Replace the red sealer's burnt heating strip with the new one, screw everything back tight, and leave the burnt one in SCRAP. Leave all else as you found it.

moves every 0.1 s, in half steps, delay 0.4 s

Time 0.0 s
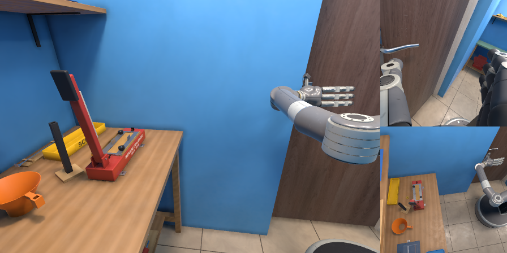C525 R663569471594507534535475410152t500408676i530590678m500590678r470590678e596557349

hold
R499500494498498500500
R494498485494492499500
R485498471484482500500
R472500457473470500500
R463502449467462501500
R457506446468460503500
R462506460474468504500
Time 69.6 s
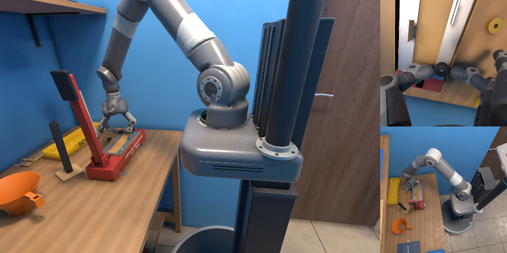C525 R416609463500600500400500499027t500472658i530599675m500523660r470603674e472466428

R502500502500606500500t500501500i500502499r500505497
R502500502500604500500i500513492m500501500r500507496
R500500500500604500500i500519488r500513491e482506469
R502500498500606500500t500505500i500522484m500496500r500519485
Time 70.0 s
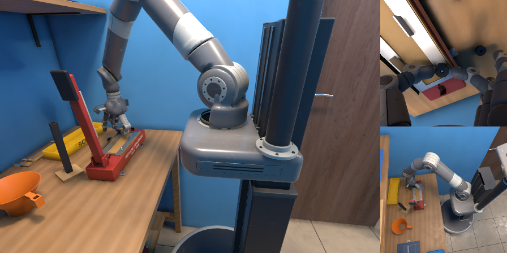C525 R416609463500600500432500573028t500472658i530599675m500523660r470603674e466466421

R504500499500606500500i500515488
R502500500502598500500t500505500m500495500
R500500500502556500500t500499500m500499500
R498500500500506500500t500505497i500502498m500490495r500503497
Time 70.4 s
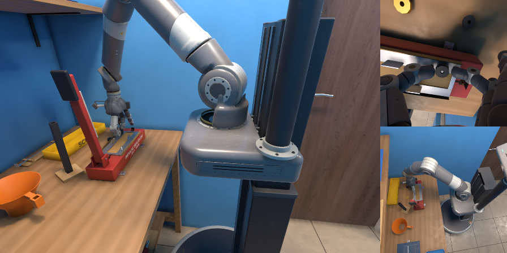C525 R416609463500600499507501600028t500473657i530610669m500524660r470608671e462467414

R500502502500452500500t500512494i500498501m500479488r500499501
R498500502500410500500t500516491i500494504m500475484r500495504
R498500500500394500500t500514493i500493505m500479487r500493505
R498500500500392500500i500495503m500479488r500493505
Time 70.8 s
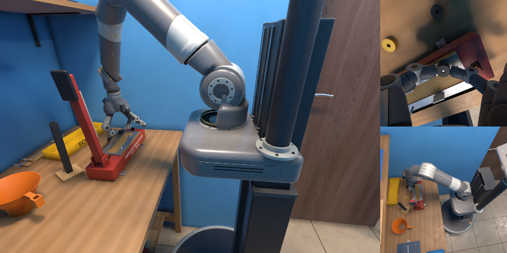C525 R417609463500600500567500574021t500476658i530621661m500521660r470620661e457469407

R498500500500394500500t500513495i500499501m500480490r500493505
R498500500500394500500t500512495i500501499m500482491r500492505
R498500500500394500500t500511496m500483492
R498500500500394500500t500509496i500501499m500485493
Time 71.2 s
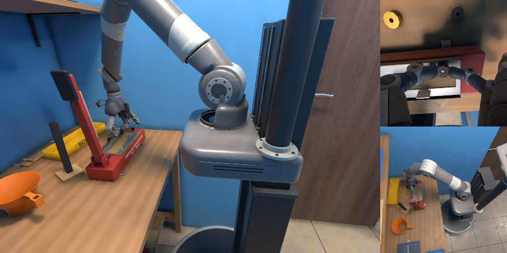C525 R417609463500600500517500599018t500477657i530611668m500518659r470615665e461467413

R498500500500394500500t500508496i500497502m500487493r500495503
R498502500500392500500i500495503m500488494r500495503
R498502500500392500500t500507497m500489495
R498502500500394500500t500505498i500499501m500492496r500499501
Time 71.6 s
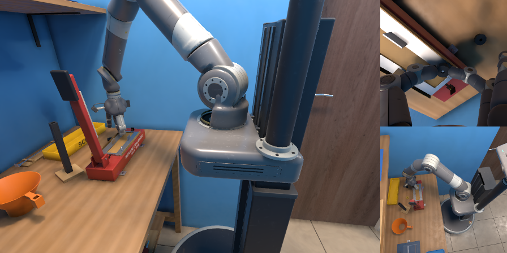C525 R416609463500600500448500585017t500478657i530607671m500518659r470607670e466466420

R498502500500394500500t500502499i500502499m500497499r500501499
R498502500500402500500t500499500i500503498m500501500r500502499
R498502500498444500500t500498500i500501499m500502500r500502499
R498502500498494500500t500497500m500503500
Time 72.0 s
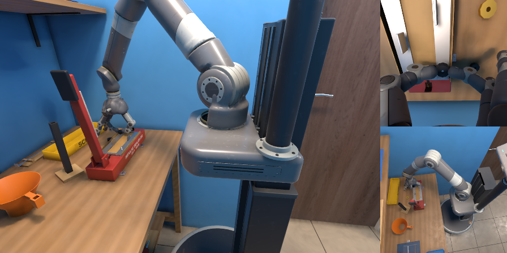C525 R416609462500600500400500509018t500477657i530604673m500518659r470601674e471466428

R498502500500548498500t500497500i500502498m500503500
R500500500500590498500t500497500m500503500
R500500500500606500500i500502498
R500500500500608500500i500507496
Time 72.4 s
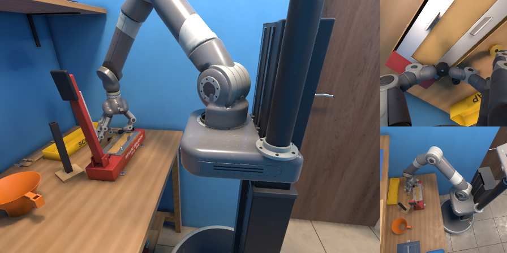C525 R416609462500600500415500448020t500476657i530603673m500519660r470602674e476466433

R500500500500606500500
R500500500500606500500t500501500i500509494m500501500r500509494
R502500502500606500500i500513491r500510493
R502500502500606500500t500506500i500520485m500496500r500520484
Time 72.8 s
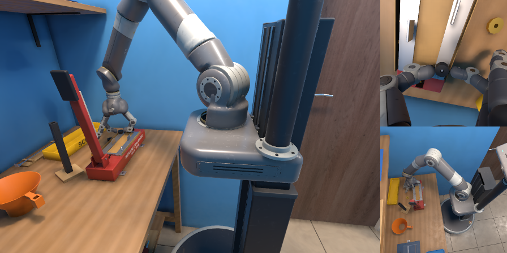C525 R416609463500600500400500500027t500472657i530599676m500523660r470603673e472466429

R502500500500606500500t500506501
R502500500500598500500m500495500
R500500502500556500500t500501499i500505495m500498498r500504497
R498500502500506500500t500507496i500499500m500487493r500498502
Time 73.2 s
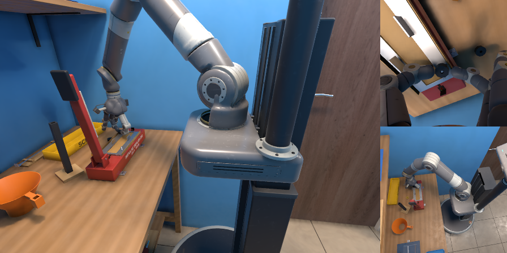C525 R416609463500600500432500573028t500472657i530606672m500524660r470609669e467466421

R498500502500452500500t500513492i500496504m500478486r500495505
R498500500502410500500t500515491i500494505m500477486r500493506
R498500500502394500500t500516492i500494505m500477487r500492506
R498498500500392500500t500515493i500493505m500479489r500492506
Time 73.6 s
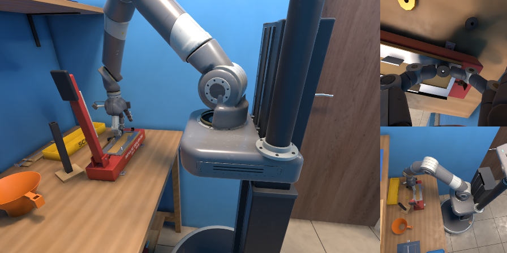C525 R417609463500600500491500600021t500476658i530622659m500521660r470624657e463467415

R498500500498394500500t500514494i500494504m500480490r500492506
R498500500500394500500t500513494i500495503m500482491r500492505
R498500500500392500500t500511495i500495503m500485492r500492505
R498500500500394500500t500508497m500489495r500495503
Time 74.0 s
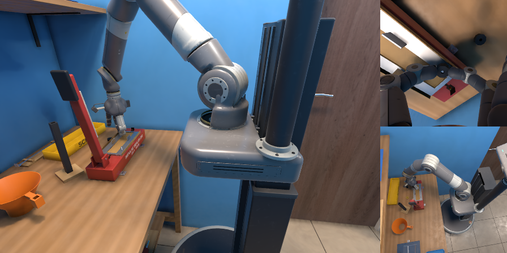C525 R416609463500600500440500580018t500477657i530615665m500518658r470618663e466466420

R498502500500394500500t500503499i500501500m500496498r500502499
R498502500500400500500t500499500i500503498m500501500r500505497
R498502500500438500500t500498500m500502500r500505497
R498502500t500497500m500503500
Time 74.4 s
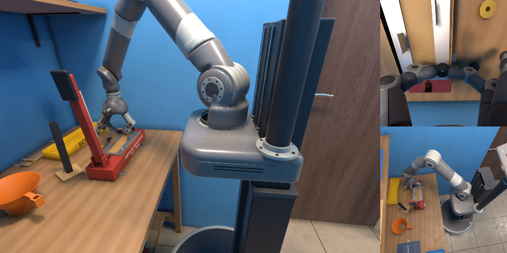C525 R416609462500600500402500520018t500477657i530608670m500518659r470609669e471466427

R500500498500498498500t500497500m500503500
R500500498e504502507
Rt500498500e504502509
hold
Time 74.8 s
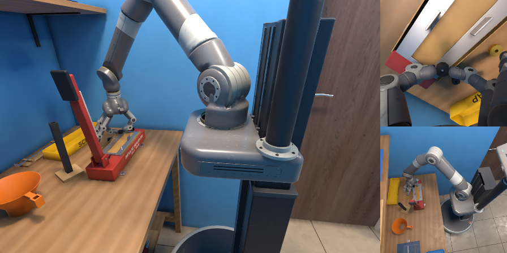C525 R416609463500600500416500445021t500475658i530609670m500519660r470610668e475466433

R500500500500508500500
R500500500500546500500t500501500i500507495m500502500r500507495
R500500502500586500500i500511492r500510493
R500500502500604500500i500512491r500510492
